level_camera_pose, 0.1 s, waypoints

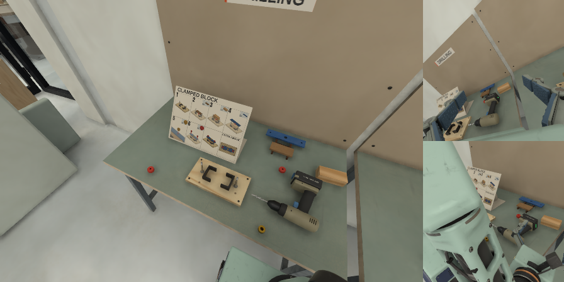R 512 463 -7, 24 9 97, 91 32 -25, 138. Base. Head 26 49. Camera 773, 0 75 66, 100 0 0
R628616248524509597591532475138 B500500500 E500500

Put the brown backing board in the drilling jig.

R627619254512513599594532485138 E499500
